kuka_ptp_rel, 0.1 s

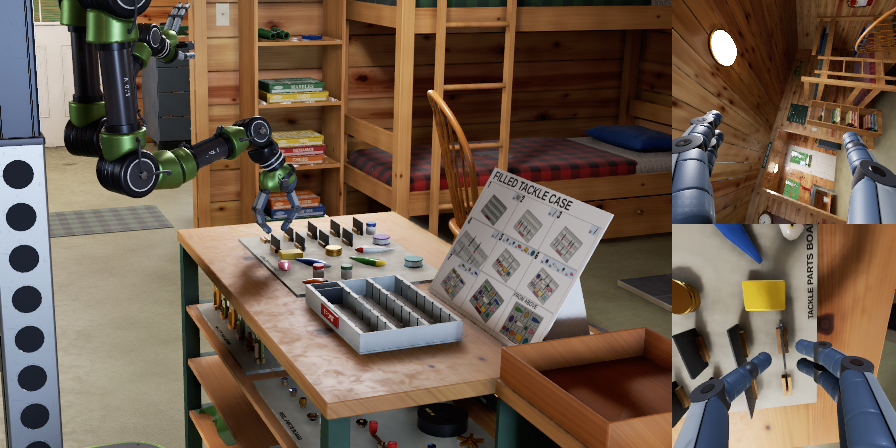R joints -25 -3 106 -16 -69 -154, 465 -69 70, -5 0 -100, -100 0 5, 26, tips 0 -22 145, 12 21 147, -12 21 147. L joints 48 -6 143 0 -70 0, 410 588 478, 64 71 29, 19 22 -96, 126, tips 0 75 145, 12 -74 147, -12 -74 147. Torso joints 732. Base. Camera -250 -2331 718, 35 90 -26, 93 -36 1

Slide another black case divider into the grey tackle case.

R: GRIP(26.3)
